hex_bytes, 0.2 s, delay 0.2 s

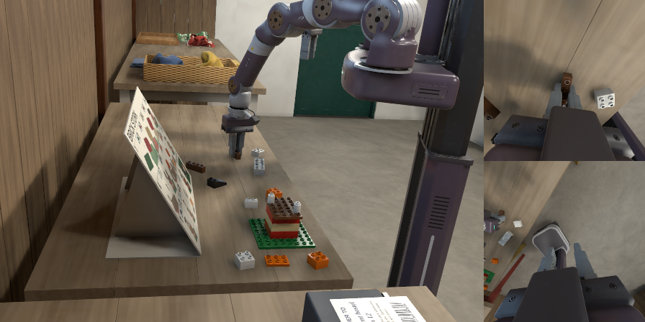R 248 202 1657, 0 100 0, 54 0 84, 37. L 14 504 1434, -1 100 0, 92 1 40, 14. Base. Camera 525, 2 35 94, 100 -7 0

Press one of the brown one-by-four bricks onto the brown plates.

8008008008008008009A25F378877E7EB8056A0FF2800800800
